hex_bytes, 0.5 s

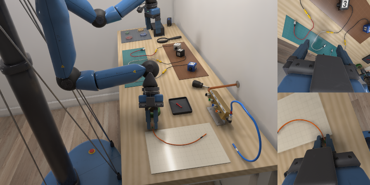R -15 603 689, -5 82 -57, -100 0 8, 18. L 38 426 1339, 0 100 0, 49 0 -87, 94. Base. Camera 623, -6 54 84, 99 11 0

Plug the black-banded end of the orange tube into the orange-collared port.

8347F67B97E07AE836B89800800800800800800000800800800
